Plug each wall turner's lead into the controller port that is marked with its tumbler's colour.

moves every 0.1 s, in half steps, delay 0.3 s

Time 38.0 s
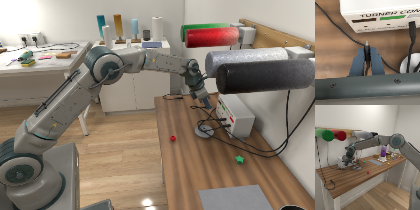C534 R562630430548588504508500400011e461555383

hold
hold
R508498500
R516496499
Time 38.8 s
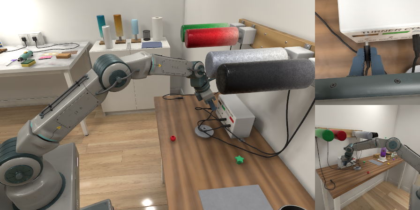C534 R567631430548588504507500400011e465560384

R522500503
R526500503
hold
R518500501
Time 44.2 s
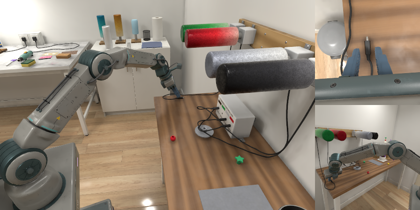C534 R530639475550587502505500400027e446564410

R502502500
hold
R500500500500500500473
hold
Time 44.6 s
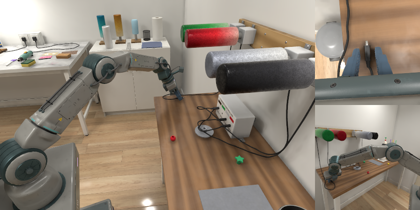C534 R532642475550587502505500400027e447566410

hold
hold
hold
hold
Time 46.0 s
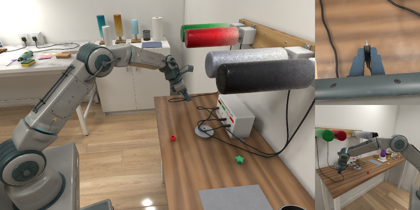C534 R542631452550587502505500400011e449552396

R555462423500498500500
R563464421
R565466423500496500500
R561478425
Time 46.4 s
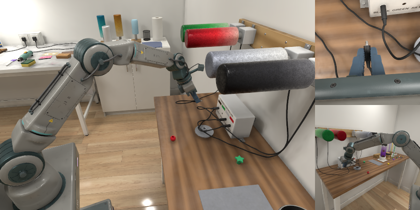C534 R551623435550587503505500400011e453547385

R540518444
R517560471
R514566491
R518548497
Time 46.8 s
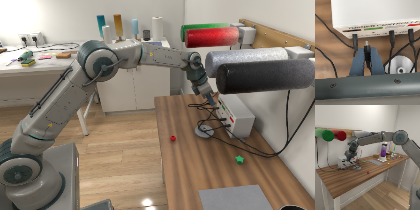C534 R563620420549587504507500400011e459548376

R514524499
hold
hold
R500500500
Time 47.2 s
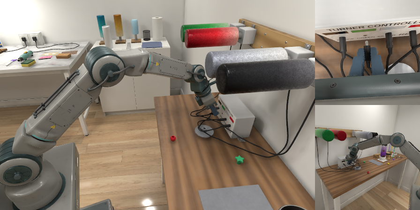C534 R566631419549587503507500400011e462552377

hold
hold
hold
hold
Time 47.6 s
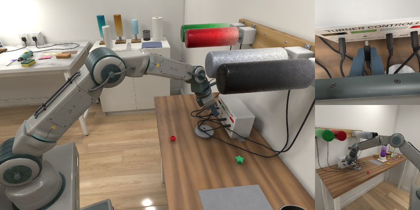C534 R566631419550587503507500400011e462552377

hold
hold
hold
hold
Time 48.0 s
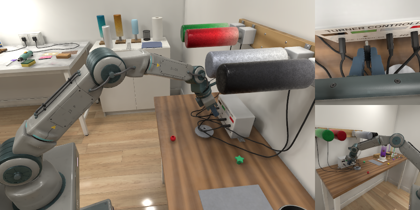C534 R566631419550587503507500400011e462552377

hold
R508498502500498500500
R514498505
R518500503
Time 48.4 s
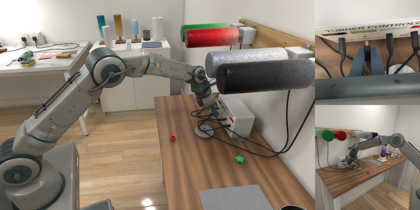C534 R566631419550587503507500400011e462552377

R516502503
R516500501
R520500501
R522500503
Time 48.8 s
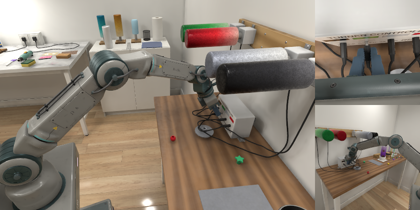C534 R568631420549587504508500400011e464555378

R526502505
R526502505502498494500
hold
hold
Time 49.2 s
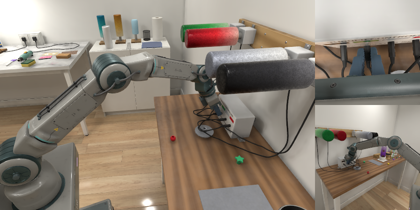C534 R570631420548588503507500400011e466558378

R512500503
R508500502
R502500502
R498500500
hold
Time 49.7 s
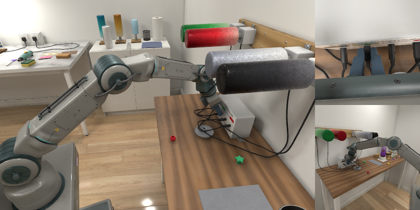C534 R570631420548588503507500400011e466558378

hold
hold
hold
R498500500
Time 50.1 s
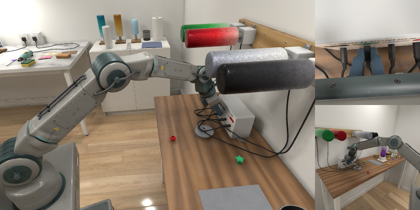C534 R570631420550587504508500400011e465556378

R496500500
hold
hold
R496500500500500502515
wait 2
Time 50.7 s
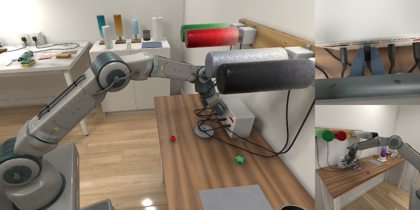C534 R570631420550586504508500400011e465556378

hold
R496486500
R488464499
R470444497500500500506
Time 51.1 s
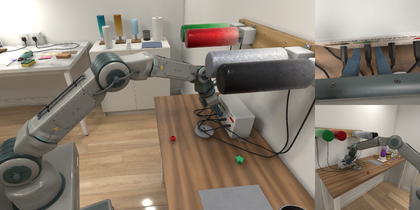C534 R570631420550587504508500400026e465556378

R448438494
R424444491500500500512
R405458488
R395468487500500500511
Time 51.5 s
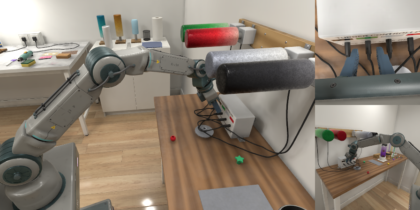C534 R564621419550587504508500400032e459548376

R393474487
R407476488500502502505
R430482493
R456490496498500502500
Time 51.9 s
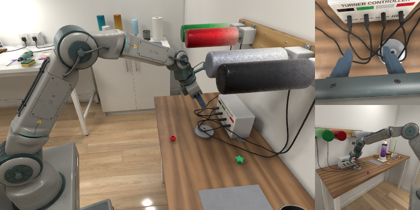C534 R543614418550586505508500400055e442532372

R480498497
hold
R502502500500500500500
hold
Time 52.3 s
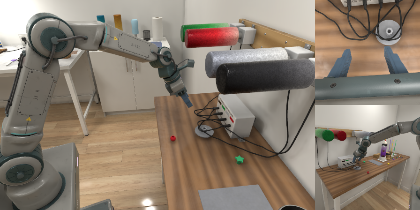C534 R532611417550587504508500400060e434527370

hold
hold
hold
R502498500
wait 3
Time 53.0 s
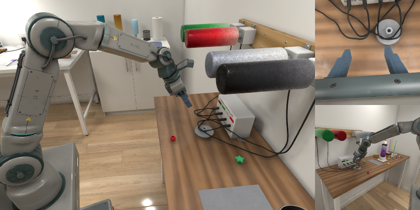C534 R532611417550587504508500400060e434527370

hold
hold
hold
hold
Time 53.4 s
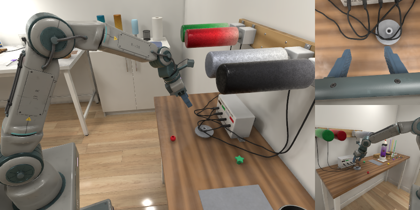C534 R533611417550587504508500400060e434527370

hold
hold
hold
hold
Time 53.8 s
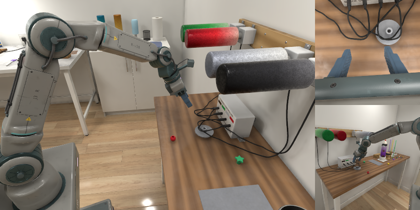C534 R533611417550587504508500400060e434527370

done
